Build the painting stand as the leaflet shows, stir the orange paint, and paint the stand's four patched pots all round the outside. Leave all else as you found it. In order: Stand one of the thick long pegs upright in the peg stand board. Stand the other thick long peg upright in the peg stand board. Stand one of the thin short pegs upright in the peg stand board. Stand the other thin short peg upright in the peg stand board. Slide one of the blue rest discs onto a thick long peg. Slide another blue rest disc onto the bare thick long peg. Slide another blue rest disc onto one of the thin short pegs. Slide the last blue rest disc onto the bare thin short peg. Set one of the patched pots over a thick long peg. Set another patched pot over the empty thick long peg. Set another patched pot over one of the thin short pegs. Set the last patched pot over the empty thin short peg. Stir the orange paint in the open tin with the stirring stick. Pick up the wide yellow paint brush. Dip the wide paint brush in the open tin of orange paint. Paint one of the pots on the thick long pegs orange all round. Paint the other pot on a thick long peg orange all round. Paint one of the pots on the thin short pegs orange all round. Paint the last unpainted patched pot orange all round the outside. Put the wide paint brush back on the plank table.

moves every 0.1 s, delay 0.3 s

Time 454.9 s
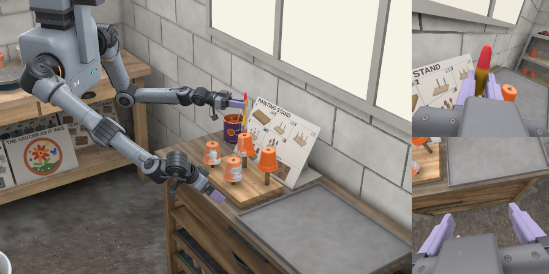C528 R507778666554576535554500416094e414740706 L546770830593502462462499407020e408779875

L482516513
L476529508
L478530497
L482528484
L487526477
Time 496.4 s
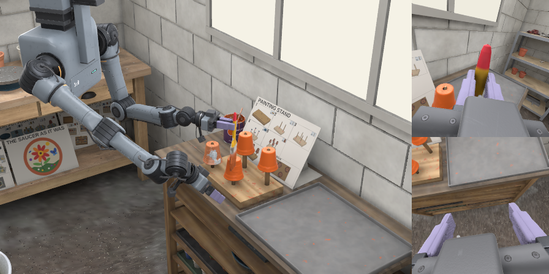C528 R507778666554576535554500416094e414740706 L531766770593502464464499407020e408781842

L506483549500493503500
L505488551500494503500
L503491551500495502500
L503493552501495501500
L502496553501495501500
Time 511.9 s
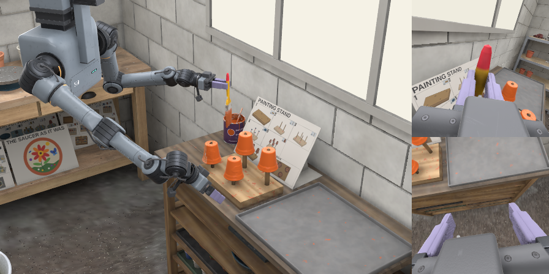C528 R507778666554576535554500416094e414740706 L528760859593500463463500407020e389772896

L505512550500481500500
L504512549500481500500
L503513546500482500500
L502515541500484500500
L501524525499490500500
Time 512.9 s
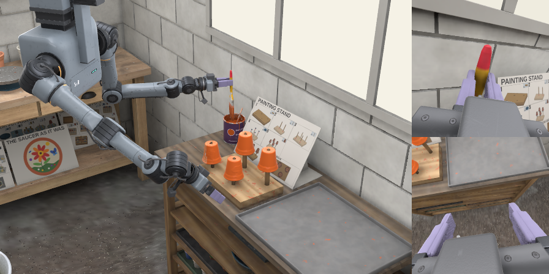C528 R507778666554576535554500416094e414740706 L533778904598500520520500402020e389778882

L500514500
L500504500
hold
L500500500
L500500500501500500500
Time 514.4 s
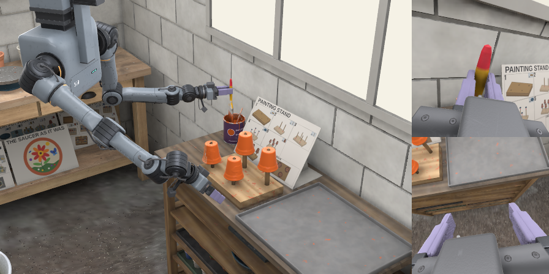C528 R507778666554576535554500416094e414740706 L533785904598502521521500402020e390779880

L497486482499512503500
L494494470499515502500
L492497461499517501500
L490498455499518501500
L489499454499518500500e492493514
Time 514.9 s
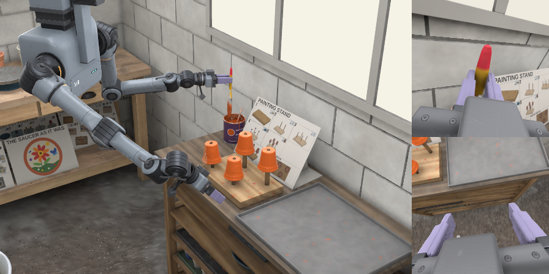C528 R507778666554576535554500416094e414740706 L532771900599507511511499401020e387776887

L489499453499517499500e495493512
L489499451500517499500e498494509
L488500451500517499500
L488500452500518499500
L488500453500518499500
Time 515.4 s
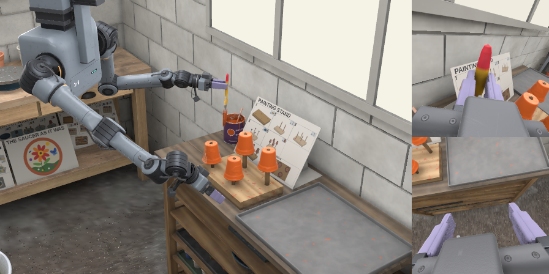C528 R507778666554576535554500416094e414740706 L526770875597507478478497402020e383773894

L488500454500517498500
L489501458500517498500
L490505466500516498500
L494520482500510498500
L498537494500504499500
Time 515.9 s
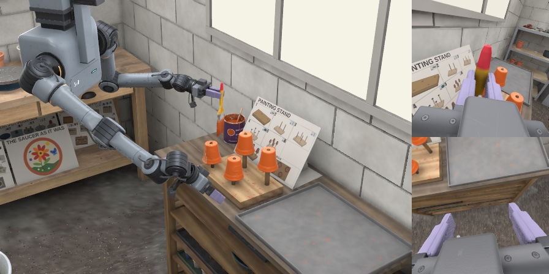C528 R507778666554576535554500416094e414740706 L519770849585505448448498415020e385771898

L499543498
L499539497
L497527485
L495511475
L496492481
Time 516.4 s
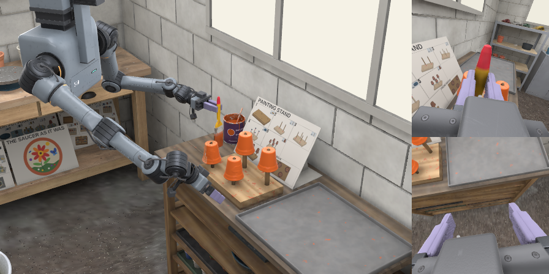C528 R507778666554576535554500416094e414740706 L516783839576503435435499424020e389771897

L498477492
L499470496
L499469494499501500500
L499468493
L499472497
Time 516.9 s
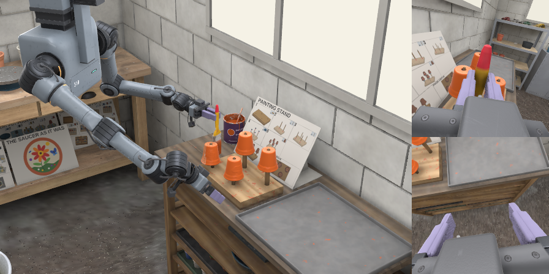C528 R507778666554576535554500416094e414740706 L514786831576504435435500424020e387773893

L499497511
L499525524
L494540522
L490542511
L494531493
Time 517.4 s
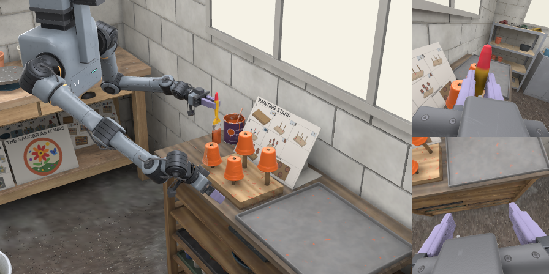C528 R507778666554576535554500416094e414740706 L513773831575503434434499424020e387772896

L501514480
L504492484
L502477493
L500470495
L501469493
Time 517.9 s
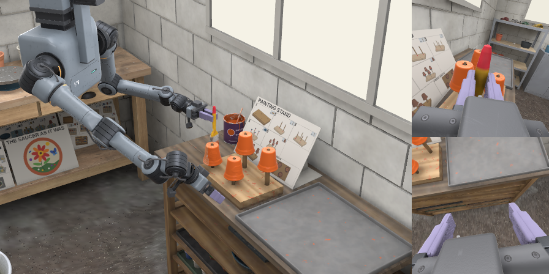C528 R507778666554576535554500416094e414740706 L511790833575503434434499425020e385773894

L502468493
L500472497
L494493507
L487517516
L481529512
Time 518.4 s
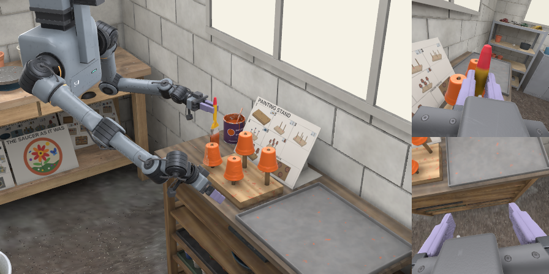C528 R507778666554576535554500416094e414740706 L512775829575504434434500424020e386772895

L479530502
L478528489
L480525481
L496519480
L512511483
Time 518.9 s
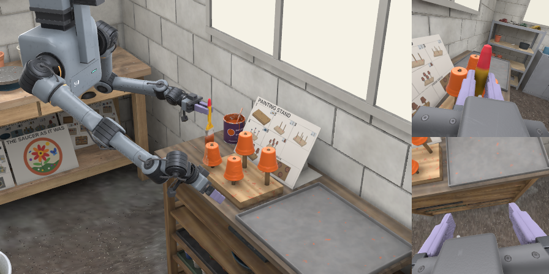C528 R507778666554576535554500416094e414740706 L504782833575503434434499425020e378771896

L513497489
L506485496
L503479498
L505476497
L505474496
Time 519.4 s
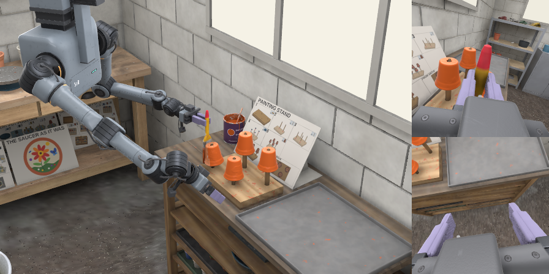C528 R507778666554576535554500416094e414740706 L503790824575503434434499425020e378774890

L505473496
L504474497
L501477497
L488494497
L475514496
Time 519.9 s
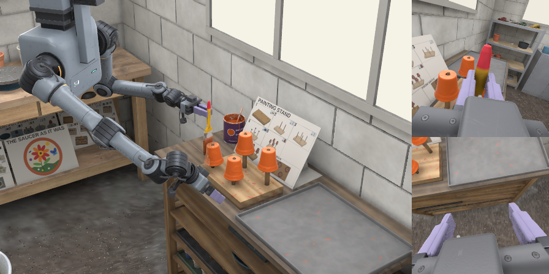C528 R507778666554576535554500416094e414740706 L505777823575505434434499425020e380773892

L470526494
L474528490
L483529483
L490528478
L496517484
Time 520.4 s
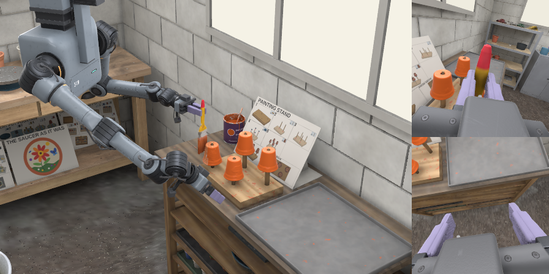C528 R507778666554576535554500416094e414740706 L496778821575503434434499425020e372772891

L499506495
hold
hold
L513504502
L525505504
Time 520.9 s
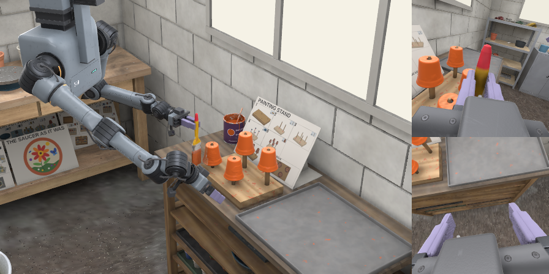C528 R507778666554576535554500416094e414740706 L491789813576503434434499424020e368774885

L521491503
L509477502
L504471501
L506468501
L507467501
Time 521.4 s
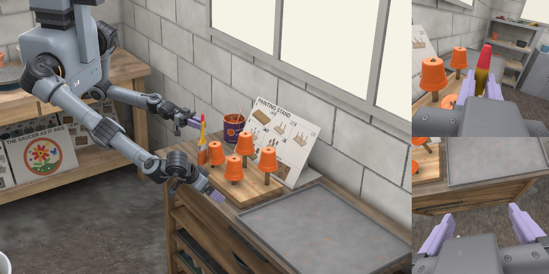C528 R507778666554576535554500416094e414740706 L498789814575503434434499425020e375775885

L503473500
L488497495
L475523489
L478540485
L493543486
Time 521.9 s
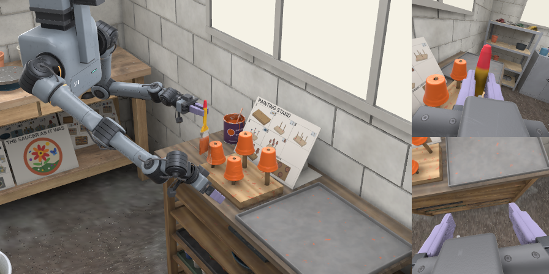C528 R507778666554576535554500416094e414740706 L500772815575504434434499425020e378775888

L509531497
L517514508e514505498
L514493510
L507477504
L505470503
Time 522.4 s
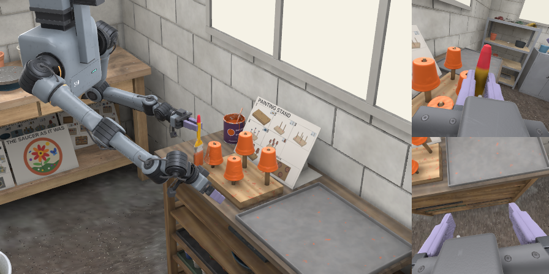C528 R507778666554576535554500416094e414740706 L494790809576502435435499424020e372776883

L506468504
L506468503
L503473501
L492498491
L483524481
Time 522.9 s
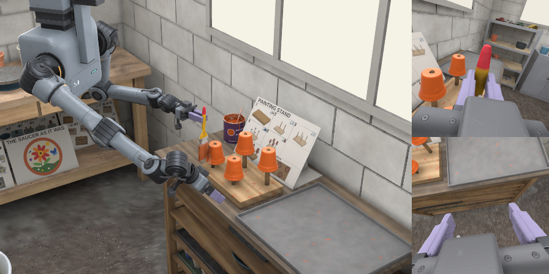C528 R507778666554576535554500416094e414740706 L500779813575504434434499425020e376776885

L489540477
L503542482
L512529497
L512513511
L508494513
